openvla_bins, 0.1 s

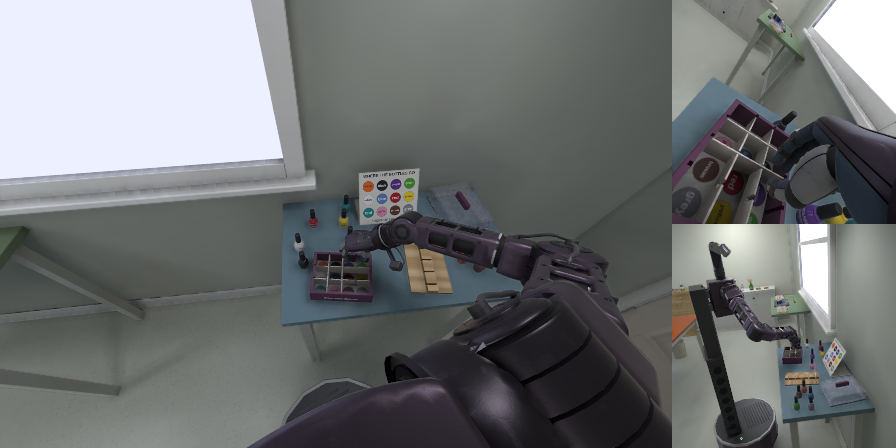R 48 98 709, -9 59 80, -97 -24 7, 14, tips 13 26 104, 20 53 105, 5 53 105, -8 34 55, -18 34 48. Base. Camera 718, 0 -60 -80

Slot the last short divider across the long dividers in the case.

138 123 131 128 137 139 45 128 128 128 128 128 128 128 128 128 128 128 128 128 128 128 128 128 128
